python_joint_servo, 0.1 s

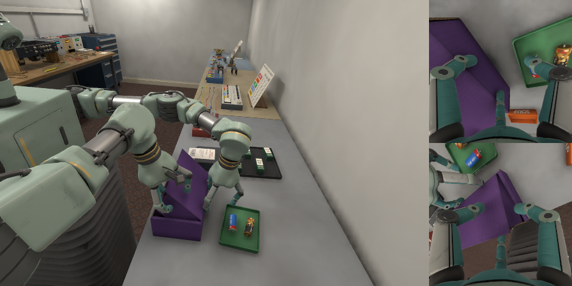R joints 111 31 -95 120 -117 94 39, 462 -71 154, 30 13 -95, -87 -37 -32, 64, tips 0 -39 146, 31 18 146, -38 24 146. L joints 96 1 -96 48 -115 117 6, 587 8 72, -14 1 -99, 99 -3 -14, 93, tips 0 54 147, 47 -27 146, -47 -27 147. Torso joints 249. Base. Camera 564 -460 576, 0 85 -53, 100 5 7
right.servo_j([1.937, 0.535, -1.660, 2.097, -2.046, 1.632, 0.687])
right.gripper.move(0.064)
right.move_thumb(0.000, -0.039, 0.146)
right.move_index(0.031, 0.018, 0.146)
right.move_middle(-0.038, 0.024, 0.146)
left.servo_j([1.670, 0.013, -1.673, 0.843, -2.014, 2.035, 0.112])
left.gripper.move(0.093)
left.move_thumb(0.000, 0.054, 0.147)
left.move_index(0.047, -0.027, 0.146)
left.move_middle(-0.047, -0.027, 0.147)
torso.move(0.249)
base.move(0.000, 0.000, 0.000)

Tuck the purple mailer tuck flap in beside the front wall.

right.servo_j([1.909, 0.562, -1.632, 2.056, -1.967, 1.619, 0.624])
right.gripper.move(0.061)
right.move_middle(-0.036, 0.020, 0.146)
left.servo_j([1.670, 0.013, -1.673, 0.846, -2.014, 2.034, 0.112])
left.gripper.move(0.094)
left.move_middle(-0.048, -0.030, 0.146)
